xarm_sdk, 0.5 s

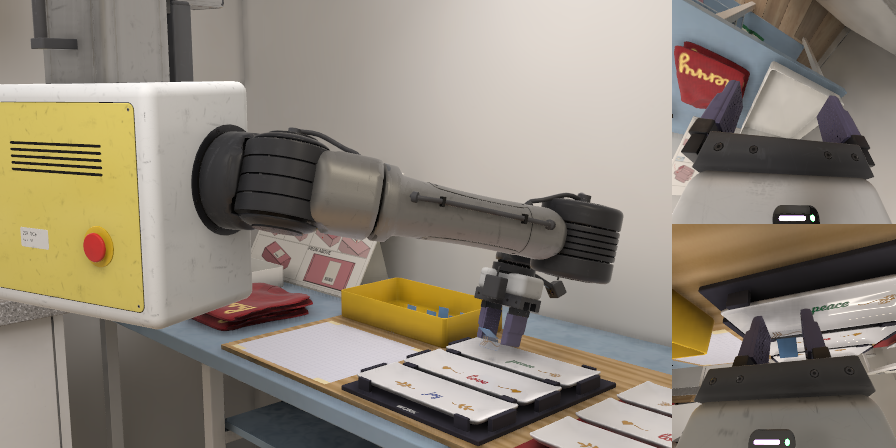R 522 -310 56, -29 10 -95, -33 -94 0, 40. L 407 449 236, 0 0 -100, 0 100 0, 94. Base. Camera -752 -802 475, 83 53 -17, 53 -85 -1
right.set_servo_cartesian([521.8, -310.3, 56.3, 179.8, 17.6, -19.4])
right.set_gripper_position(358)
left.set_servo_cartesian([407.2, 449.1, 235.7, -180.0, 0.0, -180.0])
left.set_gripper_position(850)
base.move(0.0, 0.0, 0.0)

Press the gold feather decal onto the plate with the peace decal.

right.set_servo_cartesian([523.1, -312.1, 47.4, 179.9, 17.3, -18.1])
right.set_gripper_position(484)
left.set_servo_cartesian([407.1, 449.3, 235.6, -180.0, 0.0, -180.0])
